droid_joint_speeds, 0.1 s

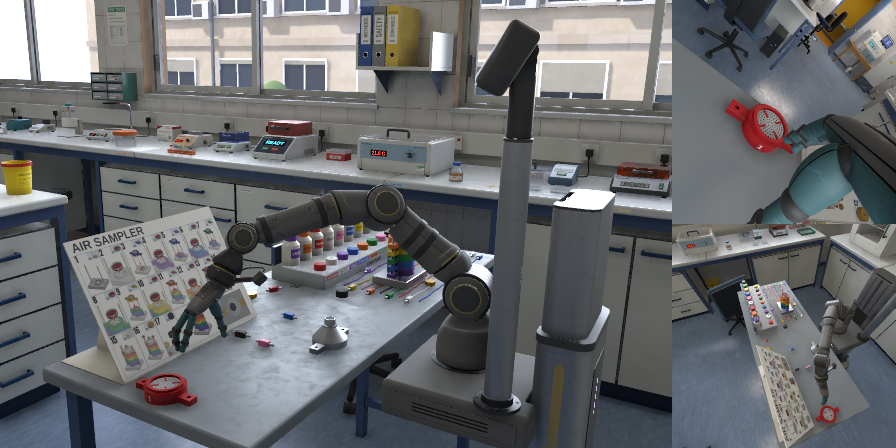R joints -10 43 42 71 -8 42 -33, 472 395 75, 0 0 -100, 28 96 0, 81, tips 12 -11 103, 18 89 104, 3 90 105. Torso joints 437. Base. Camera -354 1283 606, 49 -84 -24, -86 -51 1

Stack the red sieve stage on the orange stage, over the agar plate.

[0.03, -0.01, 0.01, 0.02, 0.01, 0.00, -0.02, 0.00, 0.000, 0.000, 0.000, 0.000, 0.000, 0.000, 0.000, 0.000, 0.000, 0.000, 0.009, 0.246, -0.02]
